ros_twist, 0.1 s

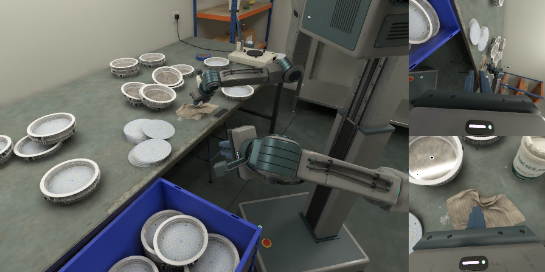R 445 -441 805, 27 -55 -79, -90 -44 0, 0. L 463 172 1003, 24 -83 -51, 10 -50 86, 12. Camera 607 657 1412, -15 -79 -59, -98 19 -1

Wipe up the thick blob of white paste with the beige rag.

right_twist: {linear: {x: 0.000, y: 0.011, z: 0.001}, angular: {x: -0.02, y: 0.02, z: 0.08}}
right_gripper: {position: 0.000}
left_twist: {linear: {x: 0.000, y: 0.000, z: 0.000}, angular: {x: 0.00, y: 0.00, z: 0.00}}
left_gripper: {position: 0.012}
